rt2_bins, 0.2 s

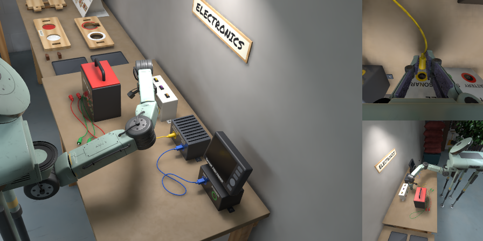R 744 325 58, 11 0 -99, -3 100 0, 16. Base. Camera 214 -859 1146, 39 64 -66, 89 -44 10

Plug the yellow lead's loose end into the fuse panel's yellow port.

0 137 128 128 128 128 126 255 128 128 128
